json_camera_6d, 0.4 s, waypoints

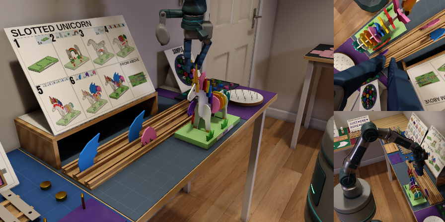R 75 -142 925, -2 84 54, -100 2 -6, 11. Base. Camera 471, 0 -91 -41
{"arm": {"position": [0.075, -0.142, 0.925], "rotation": [0.058, 0.544, -0.837, -0.998, 0.018, -0.057], "gripper": 0.011}, "base": [0.000, 0.000, 0.000]}

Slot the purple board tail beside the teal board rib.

{"arm": {"position": [0.090, -0.104, 1.005], "rotation": [-0.476, 0.579, -0.662, -0.872, -0.211, 0.442], "gripper": 0.011}, "base": [0.000, 0.000, -0.001]}
